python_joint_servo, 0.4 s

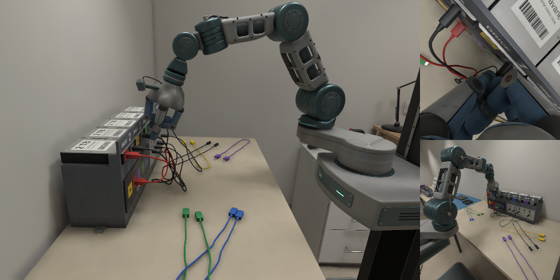R joints 56 -64 27 84 5 49 97, 669 -80 195, 34 -1 -94, -5 -100 -1, 0, tips 0 -1 160, -23 0 95, 0 17 158, 16 0 125. Torso joints 581. Base. Camera 574 665 434, -9 -94 -33, -100 8 3
arm.servo_j([0.970, -1.124, 0.468, 1.471, 0.093, 0.859, 1.697])
arm.gripper.move(0.000)
arm.move_thumb(0.000, -0.001, 0.160)
arm.move_index(-0.023, 0.000, 0.095)
arm.move_middle(0.000, 0.017, 0.158)
arm.move_ring(0.016, 0.000, 0.125)
torso.move(0.581)
base.move(0.000, 0.000, 0.000)

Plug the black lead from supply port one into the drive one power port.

arm.servo_j([0.971, -1.125, 0.468, 1.474, 0.091, 0.860, 1.698])
arm.gripper.move(0.002)
arm.move_thumb(0.000, -0.003, 0.160)
arm.move_index(-0.024, 0.000, 0.096)
arm.move_middle(0.000, 0.018, 0.158)
arm.move_ring(0.018, 0.000, 0.122)
